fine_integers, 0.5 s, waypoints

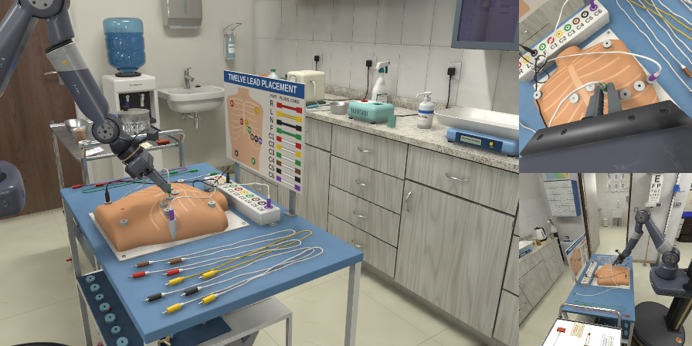R 515 -175 125, 57 -23 -79, -36 -93 0, 10. Base. Camera 103 -1300 563, 51 79 -32, 84 -55 -1
51509,-17531,12540,28090,-5271,9706,1031,0,0,0

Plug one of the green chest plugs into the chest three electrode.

51566,-17516,12117,28089,-5273,9709,0,0,6,0
